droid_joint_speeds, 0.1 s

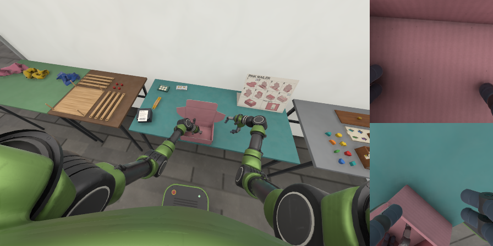R joints 19 17 76 56 -74 113, 616 -263 938, 12 31 -94, -70 -65 -30, 65, tips 0 -42 146, 12 41 146, -12 40 147. L joints -18 18 58 41 -57 80, 596 6 820, 31 1 -95, -7 -100 -3, 109, tips 0 63 145, 12 -62 147, -12 -63 146. Torso joints 757. Base. Camera 97 8 1748, 53 7 -85, 14 -99 0

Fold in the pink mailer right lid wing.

[-0.09, 0.33, -0.38, -0.17, 0.09, 0.63, 0.48, 0.000, 0.000, 0.000, 0.000, 0.000, 0.000, 0.000, 0.000, 0.000, 0.00, 0.00, 0.00, 0.00, 0.00, 0.00, 0.25, 0.000, 0.000, 0.000, 0.000, 0.000, 0.000, 0.000, 0.000, 0.000, 0.000, 0.000, 0.000, 0.00]
